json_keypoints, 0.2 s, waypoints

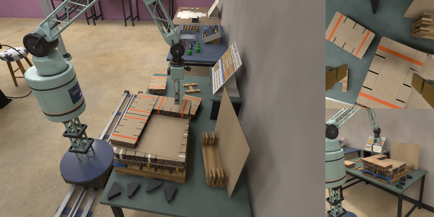R 826 90 276, 0 0 -100, 14 -99 0, 172. Base. Camera 939 -1007 1055, -15 76 -63, 99 17 -3
{"arm": {"points": [825.7, 89.4, 395.6, 812.3, 184.5, 275.8, 839.6, -5.1, 275.4]}, "base": [0.0, 0.0, 0.000]}

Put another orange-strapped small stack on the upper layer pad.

{"arm": {"points": [845.3, 129.7, 390.6, 817.1, 221.5, 270.8, 873.8, 38.5, 270.4]}, "base": [0.1, 0.0, 0.000]}
